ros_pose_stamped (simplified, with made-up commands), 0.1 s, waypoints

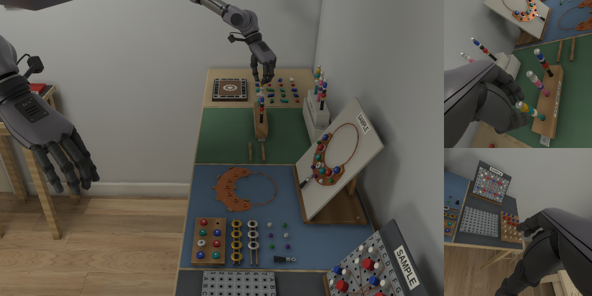R 430 -399 373, 0 0 -100, 100 0 0, 96, tips 15 -12 123, 26 105 124, 5 106 125, -16 106 122, -40 102 103. L 369 542 158, -2 0 -100, -94 34 1, 21, tips 15 -29 124, 22 -65 125, 5 -65 125, -11 -41 65, -27 -38 59. Base. Camera 942 -742 777, -42 72 -55, 87 49 -1
right_pose: {position: {x: 0.4302, y: -0.3991, z: 0.3732}, orientation: {x: -0.707, y: -0.707, z: 0.000, w: 0.001}}
right_gripper: {position: 0.0960}
right_thumb: {thumb_x: 0.0150, thumb_y: -0.0120, thumb_z: 0.1231}
right_index: {index_x: 0.0259, index_y: 0.1054, index_z: 0.1244}
right_middle: {middle_x: 0.0050, middle_y: 0.1063, middle_z: 0.1253}
right_ring: {ring_x: -0.0161, ring_y: 0.1062, ring_z: 0.1217}
right_little: {little_x: -0.0397, little_y: 0.1020, little_z: 0.1032}
left_pose: {position: {x: 0.3688, y: 0.5423, z: 0.1578}, orientation: {x: 0.574, y: -0.819, z: -0.005, w: 0.006}}
left_gripper: {position: 0.0212}
left_thumb: {thumb_x: 0.0149, thumb_y: -0.0286, thumb_z: 0.1241}
left_index: {index_x: 0.0220, index_y: -0.0646, index_z: 0.1251}
left_middle: {middle_x: 0.0050, middle_y: -0.0650, middle_z: 0.1249}
left_ring: {ring_x: -0.0114, ring_y: -0.0406, ring_z: 0.0655}
left_little: {little_x: -0.0270, little_y: -0.0375, little_z: 0.0594}
base: {forward: 0.0000, left: 0.0000, turn_left: 0.000}

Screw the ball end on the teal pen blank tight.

right_pose: {position: {x: 0.4306, y: -0.3994, z: 0.3727}, orientation: {x: -0.707, y: -0.707, z: 0.000, w: 0.000}}
left_pose: {position: {x: 0.3701, y: 0.5397, z: 0.1578}, orientation: {x: 0.688, y: -0.725, z: -0.003, w: 0.001}}
left_gripper: {position: 0.0218}
left_thumb: {thumb_x: 0.0148, thumb_y: -0.0288, thumb_z: 0.1241}
left_index: {index_x: 0.0221, index_y: -0.0645, index_z: 0.1251}
left_ring: {ring_x: -0.0116, ring_y: -0.0402, ring_z: 0.0647}
left_little: {little_x: -0.0274, little_y: -0.0378, little_z: 0.0587}
base: {forward: -0.0002, left: 0.0003, turn_left: 0.000}
